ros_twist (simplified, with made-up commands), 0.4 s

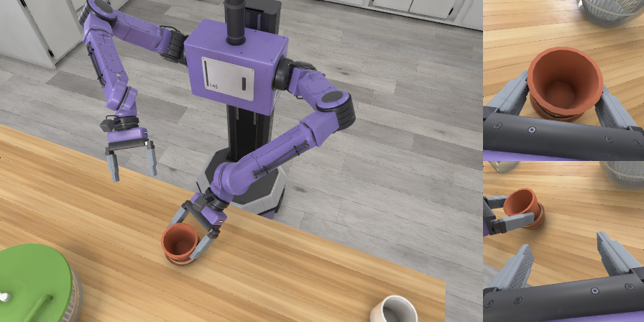R 625 -65 155, 67 42 -61, 46 -88 -10, 94. L 720 125 85, 73 -37 -58, -45 -89 0, 92. Camera 979 391 896, -55 -22 -81, -37 93 0

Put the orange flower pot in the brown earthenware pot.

right_twist: {linear: {x: 0.000, y: 0.000, z: 0.000}, angular: {x: 0.00, y: 0.00, z: 0.00}}
right_gripper: {position: 0.094}
left_twist: {linear: {x: 0.000, y: 0.000, z: -0.001}, angular: {x: 0.00, y: 0.00, z: 0.00}}
left_gripper: {position: 0.094}
